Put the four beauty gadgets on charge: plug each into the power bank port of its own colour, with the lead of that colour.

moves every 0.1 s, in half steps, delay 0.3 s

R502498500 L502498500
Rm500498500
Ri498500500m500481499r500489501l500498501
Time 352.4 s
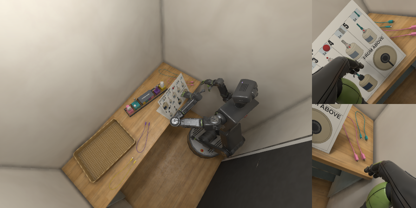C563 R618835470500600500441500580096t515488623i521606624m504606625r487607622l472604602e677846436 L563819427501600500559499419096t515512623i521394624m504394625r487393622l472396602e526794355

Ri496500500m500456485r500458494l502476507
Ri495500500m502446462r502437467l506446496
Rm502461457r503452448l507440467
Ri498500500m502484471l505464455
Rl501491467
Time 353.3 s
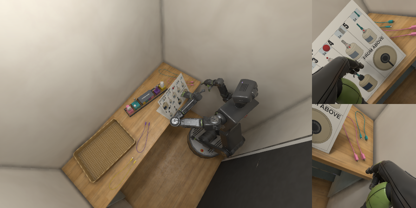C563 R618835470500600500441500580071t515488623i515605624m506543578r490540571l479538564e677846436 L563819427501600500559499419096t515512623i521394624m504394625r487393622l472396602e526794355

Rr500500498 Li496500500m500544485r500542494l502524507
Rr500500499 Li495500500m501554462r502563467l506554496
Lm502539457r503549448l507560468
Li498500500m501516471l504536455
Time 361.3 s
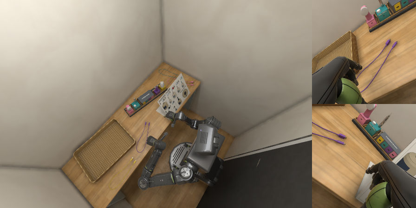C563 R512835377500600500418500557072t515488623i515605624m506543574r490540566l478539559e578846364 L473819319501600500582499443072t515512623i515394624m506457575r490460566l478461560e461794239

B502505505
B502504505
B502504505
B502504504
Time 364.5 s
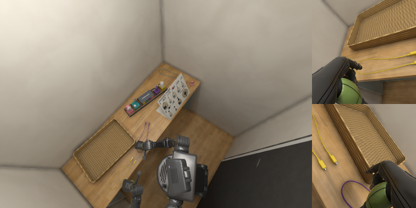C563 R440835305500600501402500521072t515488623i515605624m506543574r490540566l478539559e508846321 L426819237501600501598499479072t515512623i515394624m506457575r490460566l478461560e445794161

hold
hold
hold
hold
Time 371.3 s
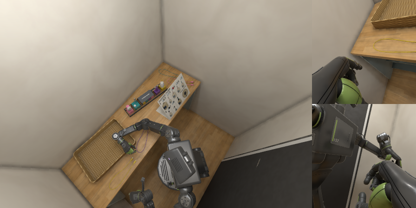C563 R432822300573564475533435431009t518530607i518564607m506543574r490540566l479539560e453812358 L443819218501600501598499519072t515512623i515394624m506457575r490460566l478461560e491794154

B500475568
B500478561
B499481553
B499484545
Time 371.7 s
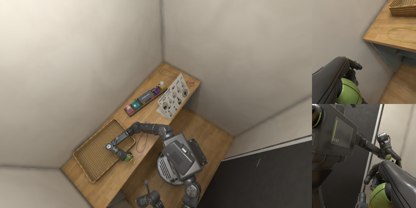C563 R426822288577564493548435441009t518530607i518564607m506543574r490540566l479539560e433812349 L455819211500600501591499541072t515512623i515394624m506457575r490460566l478461560e517794159

B499487535
B499491524
B499495512
hold
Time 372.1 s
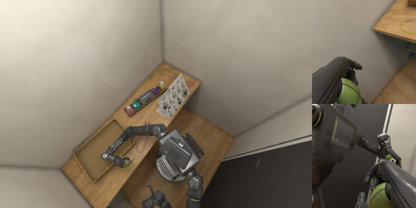C563 R423822278577564505557435450009t518530607i518564607m506543574r490540566l479539560e420812340 L464819207500600501583499555072t515512623i515394624m506457575r490460566l478461560e534794166

hold
hold
hold
hold
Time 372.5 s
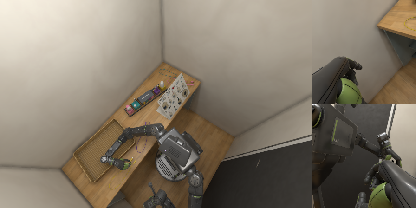C563 R423822276576564509560435453009t518530607i518564607m506543574r490540566l479539560e417812337 L467819207500600501581499559072t515512623i515394624m506457575r490460566l478461560e539794169

hold
R500502500502500504500
R498506498504500506500
R496512496510498512500
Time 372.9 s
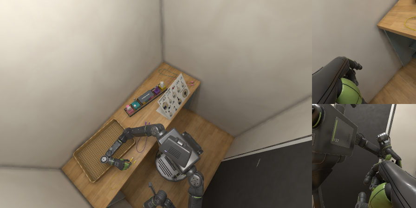C563 R423822276576564509560435452009t518530607i518564607m506543574r490540566l479539560e417812337 L467819207500600501581499559072t515512623i515394624m506457575r490460566l478461560e539794169

R492520494514498518500e488478490
R488528492518498526500e482468488
R484532492520498530500e482464486
R484534492522498532500e484466484
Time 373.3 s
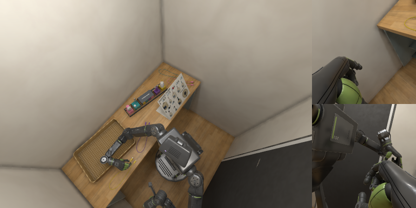C563 R422824275573567512563440450009t518530607i518564607m506543574r490540566l479539560e417811336 L467819207500600501581499559072t515512623i515394624m506457575r490460566l478461560e539794169

R482536492522498532500e484464482
R482536492522498532500e486466480
R482534494522498532500e490476478
R484528494518500528500e494486480
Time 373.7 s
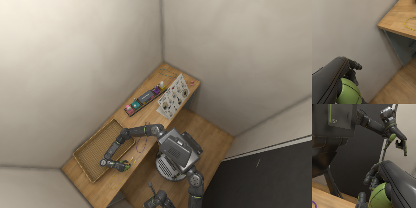C563 R418832274558578523574462444009t518530607i518564607m506543574r490540566l479539560e413804334 L467819207500600501581499559072t515512623i515394624m506457575r490460566l478461560e539794169

R488524494514500522500
R492516498510500516500
R496508500506500510500
R498502500
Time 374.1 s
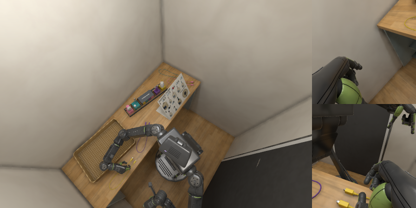C563 R413840273540584537580488441009t518530607i518564607m506543574r490540566l479539560e411799330 L467819207500600501581499559072t515512623i515394624m506457575r490460566l478461560e538794169

R502500500502500502500
hold
hold
R502504506
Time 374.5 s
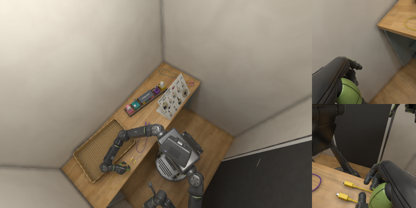C563 R411842272533585541580498440009t518530607i518564607m506543574r490540566l479539560e411798328 L467819207500600501581499559072t515512623i515394624m506457575r490460566l478461560e538794169

R504512514
R506526526498498500500
R508536532
R510542530
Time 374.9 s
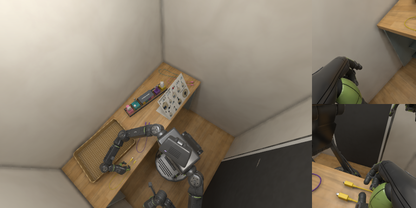C563 R411843273533585542580499440009t518530607i518564607m506543574r490540566l479539560e411799328 L467819207500600501581499559072t515512623i515394624m506457575r490460566l478461560e538794169

R510540524
R508532514
R506520506
R502510502
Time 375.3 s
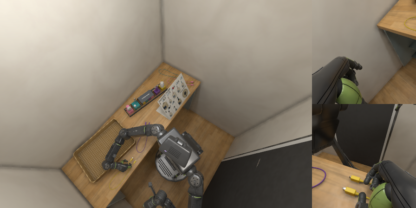C563 R412850278532585542581498441009t518530607i518564607m506543574r490540566l479539560e412802333 L467819207500600501581499559072t515512623i515394624m506457575r490460566l478461560e538794169

R502504500
hold
hold
hold
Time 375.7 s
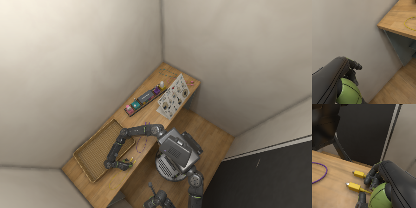C563 R413856280532585542581498441009t518530607i518564607m506543574r490540566l479539560e413804335 L467819207500600501581499559072t515512623i515394624m506457575r490460566l478461560e538794169

hold
R504500502
R504502502
R504504502
R502506500
R502508500
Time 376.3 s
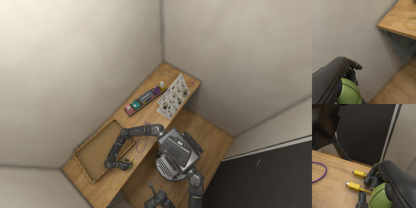C563 R413856280532585542581498441009t518530607i518564607m506543574r490540566l479539560e413804335 L467819207500600501581499559072t515512623i515394624m506457575r490460566l478461560e538794169

R502508500
R502508502
R502506502
R502498502
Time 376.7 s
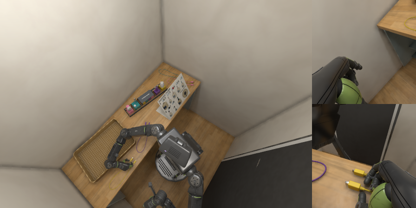C563 R414858280532585542581498441009t518530607i518564607m506543574r490540566l479539560e413805334 L467819207500600501581499559072t515512623i515394624m506457575r490460566l478461560e538794169

Rt499500500
hold
hold
hold
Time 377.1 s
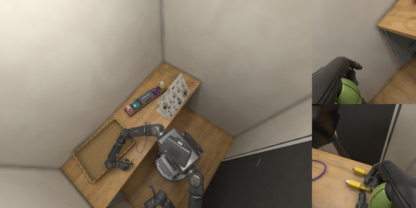C563 R414859280532585542581498441009t518530606i518564608m506543574r490540566l479539560e413805334 L467819207500600501581499559072t515512623i515394624m506457575r490460566l478461560e538794169

R502498500
Ri499500500
R502500500i499500501
R502504502
R502504502
